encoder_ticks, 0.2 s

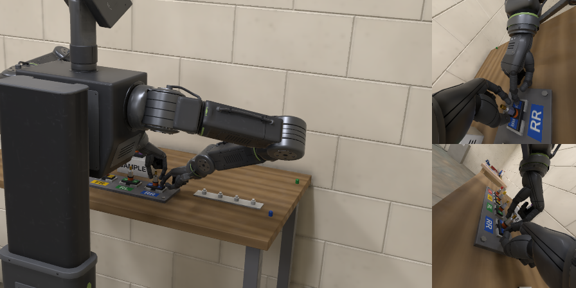R joints 70 64 -111 127 40 -17 21, 367 -108 877, 9 21 -97, 41 88 23, 0, tips 28 65 79, 24 92 102, 5 34 54, -8 32 49, -19 31 46. L joints 94 20 -122 126 32 -55 89, 379 -34 915, 0 0 -100, -74 67 0, 5, tips 5 -28 105, 22 -52 105, 6 -38 58, -9 -35 52, -18 -34 48. Torso joints 763. Base. Camera -1072 -769 1567, 89 33 -31, 36 -93 5
2846,2775,788,3494,2506,1853,2285,0,28,65,79,24,92,102,5,34,54,-8,32,49,-19,31,46,3120,2281,663,3482,2410,1421,3059,5,5,-28,105,22,-52,105,6,-38,58,-9,-35,52,-18,-34,48,763,0,0,2048

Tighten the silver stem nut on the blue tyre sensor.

2848,2771,786,3490,2507,1844,2285,0,28,65,79,23,84,104,5,33,55,-8,32,50,-18,31,46,3120,2280,663,3481,2411,1423,3058,10,15,-25,104,12,-54,105,6,-38,58,-9,-35,51,-18,-34,47,763,0,0,2048
